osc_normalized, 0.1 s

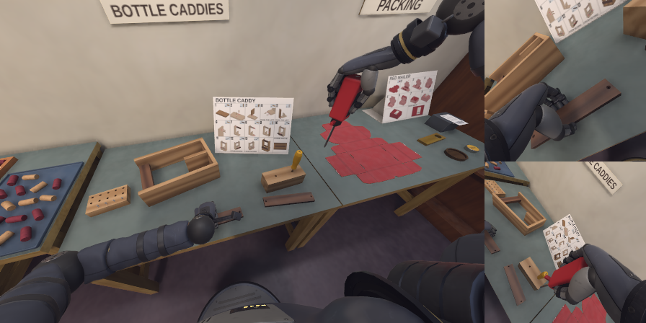R 470 -358 442, 0 0 -100, 87 49 0, 36, tips 15 17 124, 21 67 126, 4 67 126, -13 67 122, -28 83 110. L 420 35 17, 2 -8 -100, -100 -7 -1, 40, tips 16 -19 124, 20 -74 126, 4 -74 125, -12 -74 122, -27 -70 109. Base. Head -12 47. Camera 128 -17 652, 67 -14 -73, -21 -98 0

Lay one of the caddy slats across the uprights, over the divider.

[0.000, 0.000, 0.000, 0.000, 0.000, 0.000, 0.56, 0.000, 0.000, 0.000, 0.000, 0.000, 0.000, 0.000, 0.000, 0.000, 0.000, 0.000, 0.000, 0.000, 0.000, 0.000, 0.000, 0.000, 0.019, 0.000, 0.000, 0.000, 0.48, 0.000, 0.000, 0.000, 0.000, 0.000, 0.000, 0.000, 0.000, 0.000, 0.000, 0.000, 0.000, 0.000, 0.000, 0.000, 0.000, 0.000, 0.000, 0.000, 0.000]
